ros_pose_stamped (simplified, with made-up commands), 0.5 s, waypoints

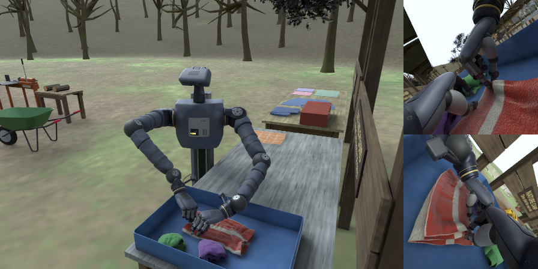R 627 -2 841, 23 2 -97, 70 69 18, 0, tips 14 38 125, 16 54 126, 6 45 63, -10 41 57, -22 41 51. L 684 26 833, 28 -52 -81, -38 72 -59, 6, tips 15 -32 125, 16 -62 126, 6 -44 74, -10 -40 66, -21 -39 59. Base. Camera 1608 132 1616, -94 -7 -34, -7 100 -2
right_pose: {position: {x: 0.6267, y: -0.0025, z: 0.8406}, orientation: {x: 0.392, y: 0.913, z: 0.054, w: 0.102}}
right_gripper: {position: 0.0000}
right_thumb: {thumb_x: 0.0142, thumb_y: 0.0383, thumb_z: 0.1252}
right_index: {index_x: 0.0165, index_y: 0.0540, index_z: 0.1263}
right_middle: {middle_x: 0.0064, middle_y: 0.0447, middle_z: 0.0631}
right_ring: {ring_x: -0.0097, ring_y: 0.0414, ring_z: 0.0567}
right_little: {little_x: -0.0217, little_y: 0.0413, little_z: 0.0513}
left_pose: {position: {x: 0.6842, y: 0.0261, z: 0.8330}, orientation: {x: -0.230, y: 0.923, z: -0.299, w: 0.077}}
left_gripper: {position: 0.0057}
left_thumb: {thumb_x: 0.0150, thumb_y: -0.0320, thumb_z: 0.1248}
left_index: {index_x: 0.0156, index_y: -0.0616, index_z: 0.1256}
left_middle: {middle_x: 0.0063, middle_y: -0.0440, middle_z: 0.0744}
left_ring: {ring_x: -0.0097, ring_y: -0.0402, ring_z: 0.0658}
left_little: {little_x: -0.0214, little_y: -0.0393, little_z: 0.0593}
base: {forward: 0.0000, left: 0.0000, turn_left: 0.000}

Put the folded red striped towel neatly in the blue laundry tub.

right_pose: {position: {x: 0.6129, y: -0.0014, z: 0.8365}, orientation: {x: 0.392, y: 0.913, z: 0.054, w: 0.102}}
right_gripper: {position: 0.0001}
right_thumb: {thumb_x: 0.0199, thumb_y: 0.0793, thumb_z: 0.1018}
right_index: {index_x: 0.0251, index_y: 0.0125, index_z: 0.1004}
right_middle: {middle_x: 0.0064, middle_y: 0.0445, middle_z: 0.0631}
right_ring: {ring_x: -0.0102, ring_y: 0.0437, ring_z: 0.0553}
right_little: {little_x: -0.0213, little_y: 0.0413, little_z: 0.0513}
left_pose: {position: {x: 0.6843, y: 0.0260, z: 0.8326}, orientation: {x: -0.229, y: 0.923, z: -0.299, w: 0.077}}
left_gripper: {position: 0.0074}
left_thumb: {thumb_x: 0.0142, thumb_y: -0.0304, thumb_z: 0.1243}
left_index: {index_x: 0.0153, index_y: -0.0620, index_z: 0.1259}
left_middle: {middle_x: 0.0063, middle_y: -0.0439, middle_z: 0.0744}
left_ring: {ring_x: -0.0098, ring_y: -0.0405, ring_z: 0.0657}
left_little: {little_x: -0.0212, little_y: -0.0393, little_z: 0.0593}
